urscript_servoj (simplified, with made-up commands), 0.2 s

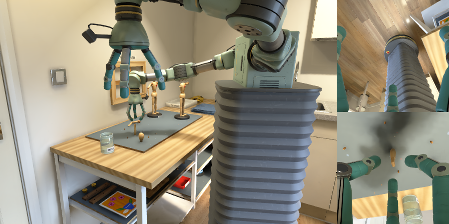R joints 72 24 -72 48 -141 104 58, 642 -255 120, -1 1 -100, -37 93 1, 43, tips 0 -30 147, 26 15 147, -26 15 147. L joints 121 67 -104 88 -127 132 -52, 455 475 405, 0 0 -100, 91 -42 -1, 142, tips 0 82 147, 71 -41 147, -71 -41 147. Torso joints 485. Base. Camera 310 989 475, 10 -96 -24, -99 -11 0
right: servoj([1.2483, 0.4130, -1.2642, 0.8364, -2.4619, 1.8087, 1.0146])
right: rq_move(177)
right: set_thumb([0.000, -0.030, 0.147])
right: set_index([0.026, 0.015, 0.147])
right: set_middle([-0.026, 0.015, 0.147])
left: servoj([2.1088, 1.1708, -1.8236, 1.5444, -2.2166, 2.2995, -0.9048])
left: rq_move(0)
left: set_thumb([0.000, 0.082, 0.147])
left: set_index([0.071, -0.041, 0.147])
left: set_middle([-0.071, -0.041, 0.147])
set_torso([0.485])
set_base([0.000, 0.000, 0.0000])

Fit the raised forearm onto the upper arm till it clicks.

right: servoj([1.2234, 0.3526, -1.2582, 0.7369, -2.4617, 1.7398, 0.9895])
left: servoj([2.1101, 1.1715, -1.8231, 1.5480, -2.2168, 2.3010, -0.9027])
set_base([0.000, 0.000, -0.0001])
